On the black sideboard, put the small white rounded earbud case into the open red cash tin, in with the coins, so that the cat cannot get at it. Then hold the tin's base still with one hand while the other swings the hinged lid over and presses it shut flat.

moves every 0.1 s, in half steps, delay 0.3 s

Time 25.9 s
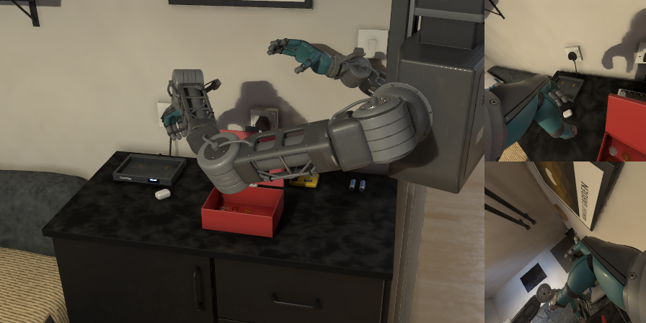C527 R520629651425496434443455568092t515493624i521600626m504601625r488601622e648685650 L452681643515599505558495418053t515488624i521419625m504419625r488418622e481646532

B525509490
B515506494
B506503498
hold
hold
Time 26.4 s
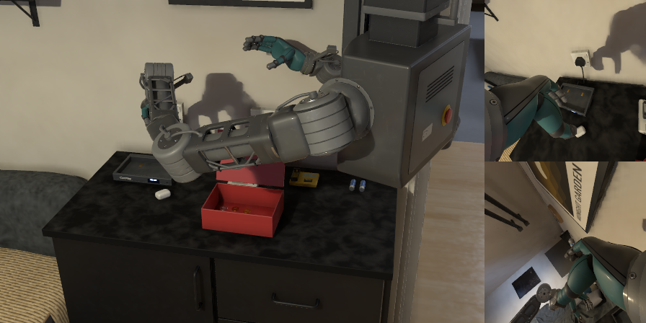C527 R503629662421496439447454572092t515493624i521600626m504601625r488601622e630685653 L435681657516599504553495415053t515488624i521419625m504419625r488418622e457646545

hold
hold
hold
L488538499502496509500
L476576497501492517500
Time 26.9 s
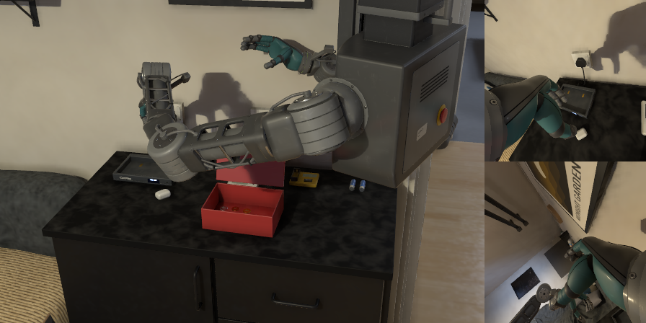C527 R503630662421496439447455572092t515493624i521600626m504601625r488601622e630685653 L434681657516599504553495415053t515488624i521419625m504419625r488418622e457646545

L477598487501492519500
L482596482503492520500
L489592474503492518500
L495580474502494513500
L497548482502498509500
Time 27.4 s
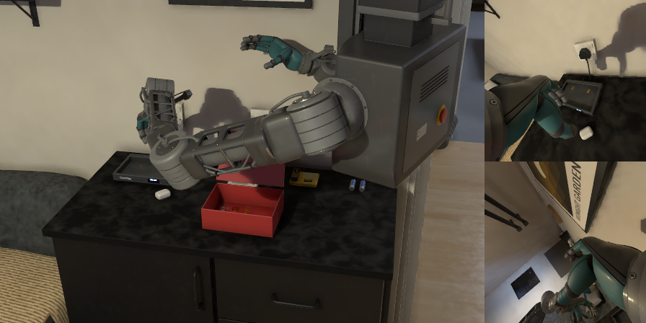C527 R503629662421496439447455572092t515493624i521600626m504601625r488601622e630685653 L430697656504600506557502418054t515488624i521419625m504419625r488418622e459654542

hold
hold
hold
hold
hold
